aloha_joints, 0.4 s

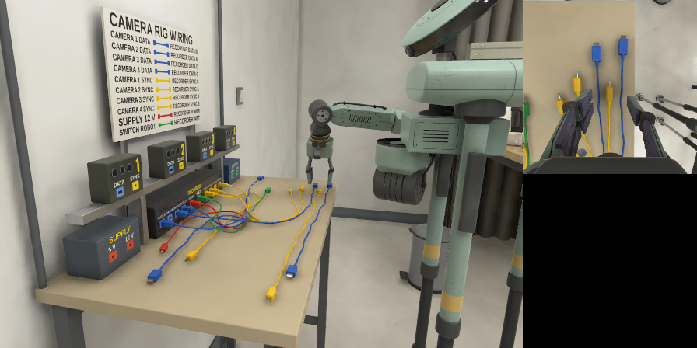R joints 113 105 -68 131 101 -102 110, 462 -292 62, 0 -27 -96, -100 1 0, 56. Torso joints 579. Base. Camera 336 999 381, 25 -94 -23, -97 -26 0
[1.970, 1.830, -1.180, 2.280, 1.763, -1.788, 1.928, 0.47, 0.579, 0.000, 0.000, 0.000]

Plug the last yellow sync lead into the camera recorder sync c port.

[1.966, 1.820, -1.202, 2.293, 1.744, -1.778, 1.940, 0.16, 0.579, 0.000, 0.000, 0.000]
